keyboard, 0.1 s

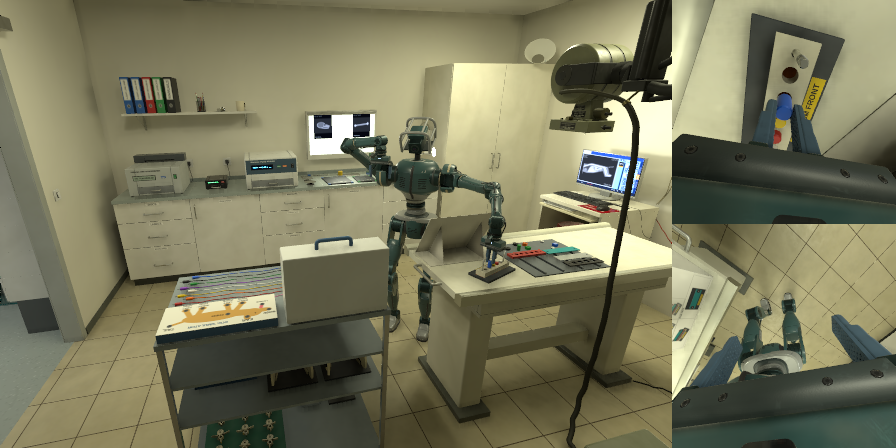R 262 447 2108, 0 100 0, -89 0 45, 110. L 780 794 1630, 0 100 1, -57 -1 83, 19. Base. Camera 876, 0 34 94, 100 1 0

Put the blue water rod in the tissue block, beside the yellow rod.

L> f2 x8
